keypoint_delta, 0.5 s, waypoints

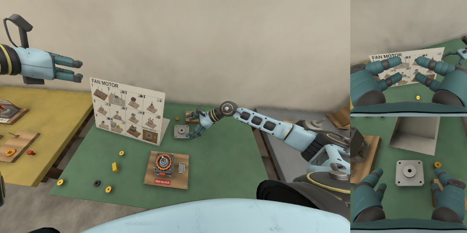R 80 541 345, -72 70 2, 3 0 100, 102, tips 19 -59 131, 19 59 131, -19 59 131, -19 -59 131. L -302 203 347, 35 57 74, 90 0 -43, 24, tips 19 20 109, 19 -20 109, -19 -20 109, -19 20 109. Base. Camera 1442, 0 79 61, 100 0 0

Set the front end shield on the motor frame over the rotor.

R408491507624567499621568490t500501500i500499500m500499500r500501500 L499502504500500500500500500t500500500i500500500m500500500r500500500
